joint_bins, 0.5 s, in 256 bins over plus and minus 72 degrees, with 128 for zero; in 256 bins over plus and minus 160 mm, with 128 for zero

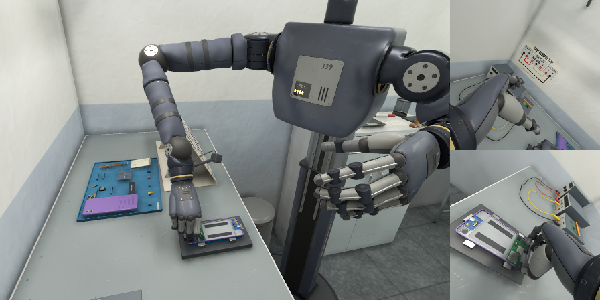R joints 84 41 -126 106 -134 18 -146, 455 -104 37, 0 0 -100, 50 87 0, 10, tips 18 29 106, 17 65 108, 7 43 74, -10 41 65, -22 39 59. L joints 3 44 13 139 58 -57 83, 471 201 384, 35 -88 -32, -93 -37 -1, 96, tips 15 12 123, 21 -106 124, 4 -106 125, -13 -107 122, -28 -104 102. Torso joints 811. Base. Camera 805 311 555, -67 -60 -45, -69 73 5

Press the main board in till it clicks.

125 127 129 125 126 128 129 29 128 128 128 128 128 128 128 128 128 128 128 128 128 128 128 128 128 128 128 128 128 128 255 128 128 128 128 128 128 128 128 128 128 128 128 128 128 128 128 128 128 128
